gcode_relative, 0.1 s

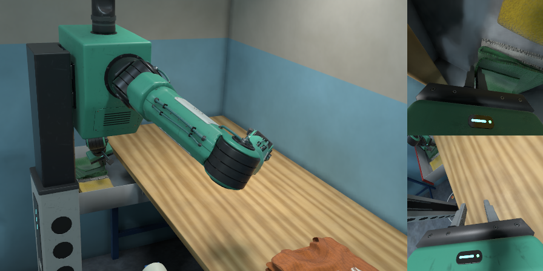R 396 -252 1006, 0 63 -77, 94 -27 -22, 42. L 198 540 730, 29 53 -80, -94 0 -34, 5. Base. Camera -367 -1408 1696, 46 81 -37, 88 -47 6

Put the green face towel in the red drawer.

T2 G91 G1 X-0.5 Y-0.5 Z-0.4 A0.0 B0.4 C0.0 S2.8
